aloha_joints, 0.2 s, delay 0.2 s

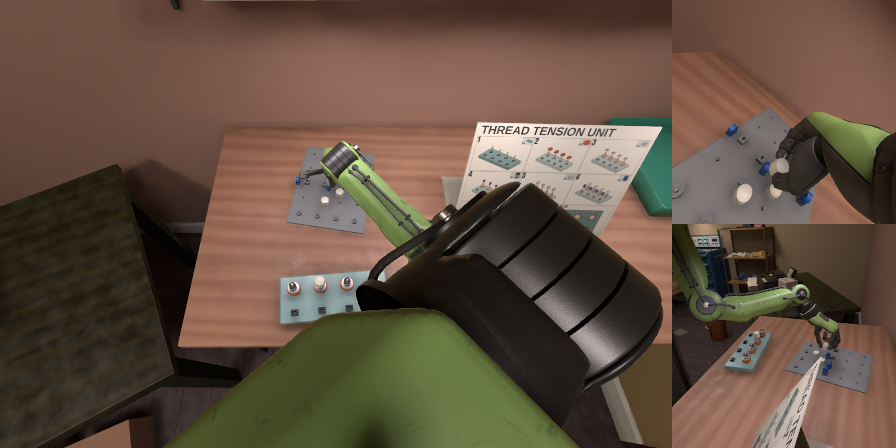R joints 5 23 88 -63 40, 507 -368 79, 1 0 -100, 81 -59 1, 18, tips 15 28 124, 23 62 125, 6 61 125, -10 43 56. Torso joints 849. Base. Head -40 62. Camera 99 -42 785, 36 -30 -88, -64 -77 0
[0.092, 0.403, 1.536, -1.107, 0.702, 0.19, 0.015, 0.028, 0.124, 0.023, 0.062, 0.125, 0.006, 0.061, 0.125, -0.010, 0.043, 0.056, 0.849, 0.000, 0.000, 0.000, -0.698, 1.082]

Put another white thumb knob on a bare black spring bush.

[-0.185, 0.403, 1.900, -1.170, 0.692, 0.03, 0.015, 0.038, 0.121, 0.023, 0.057, 0.124, 0.006, 0.055, 0.123, -0.010, 0.043, 0.056, 0.849, 0.000, 0.000, 0.000, -0.697, 1.082]
